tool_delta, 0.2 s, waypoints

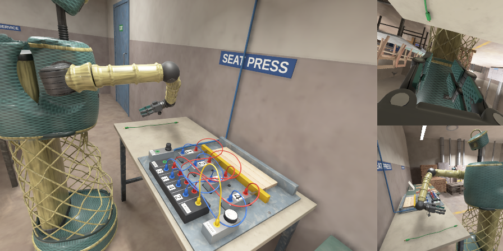R -295 489 1358, -84 36 -39, 42 -1 -91, 42. Base. Camera 649, 5 38 92, 99 -12 0

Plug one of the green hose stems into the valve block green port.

R522460524492492497500 B500500500
